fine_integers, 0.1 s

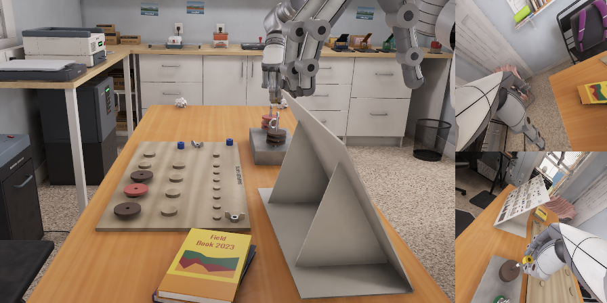R 390 -467 193, 0 0 -100, 50 87 0, 14, tips 16 34 134, 26 63 136, 7 65 136, -11 46 62. L 638 284 388, 0 0 -100, -100 0 0, 104, tips 9 10 133, 25 -112 135, 6 -113 135, -11 -113 131. Base. Camera 864 626 453, -27 -90 -34, -96 28 2
39008,-46678,19305,-8083,-30322,37,1385,1582,3394,13415,2614,6341,13557,725,6457,13553,-1070,4574,6183,63815,28384,38830,22209,-22198,-33,10370,876,999,13307,2487,-11245,13485,649,-11258,13531,-1133,-11328,13127,0,0,0

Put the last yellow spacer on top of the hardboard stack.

38553,-46604,18004,-8077,-30332,30,47,1683,4108,13228,2547,6012,13431,707,6085,13418,-1068,4577,6176,63792,28371,38848,22215,-22204,-41,10370,876,999,13307,2487,-11245,13485,649,-11258,13531,-1133,-11328,13127,6,-3,-1
